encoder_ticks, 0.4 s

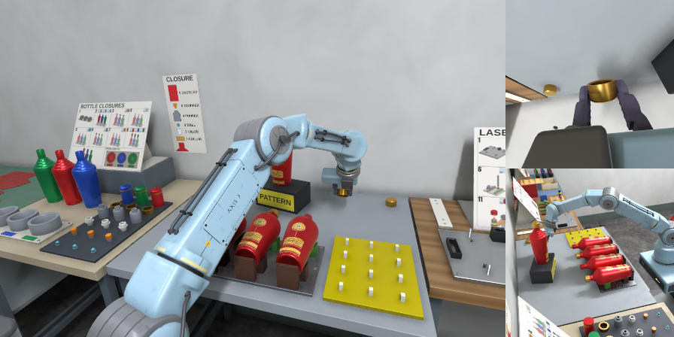R joints 16 53 -17 61 15 57 126, 740 -265 78, 41 -1 -91, 3 100 0, 33. Torso joints 375. Base. Camera -189 -294 500, 88 33 -34, 32 -94 -8
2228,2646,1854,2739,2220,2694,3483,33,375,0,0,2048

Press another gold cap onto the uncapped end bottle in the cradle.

2177,2642,1798,2672,1869,3172,3441,0,376,0,0,2048
